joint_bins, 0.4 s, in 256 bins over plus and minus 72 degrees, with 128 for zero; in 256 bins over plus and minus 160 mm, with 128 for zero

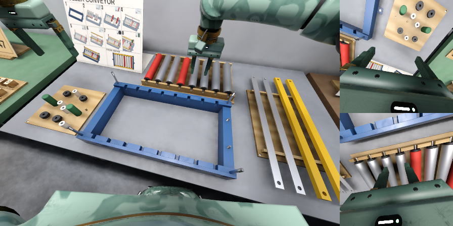R joints 120 17 -105 73 139 -103 95, 607 -95 103, -1 -1 -100, 16 99 -1, 44. L joints 133 57 -104 83 148 -127 69, 557 397 196, 0 0 -100, 1 100 0, 110. Torso joints 191. Base. Head 3 57. Camera 205 4 401, 54 3 -84, 5 -100 0

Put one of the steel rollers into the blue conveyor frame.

121 119 128 112 125 129 123 102 128 128 128 128 128 128 128 255 128 128 128 128 128 128
